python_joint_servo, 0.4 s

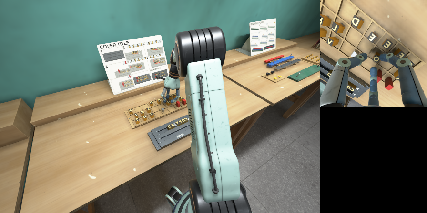R joints 48 28 86 19 65 50, 369 -361 57, 6 18 -98, -29 -94 -19, 34, tips 0 -26 150, 21 12 147, -22 13 147. Torso joints 204. Base. Camera 28 146 577, 45 -57 -69, -78 -62 0
arm.servo_j([0.845, 0.495, 1.502, 0.332, 1.138, 0.872])
arm.gripper.move(0.034)
arm.move_thumb(0.000, -0.026, 0.150)
arm.move_index(0.021, 0.012, 0.147)
arm.move_middle(-0.022, 0.013, 0.147)
torso.move(0.204)
base.move(0.000, 0.000, 0.000)

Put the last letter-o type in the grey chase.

arm.gripper.move(0.046)
arm.move_thumb(0.000, -0.046, 0.152)
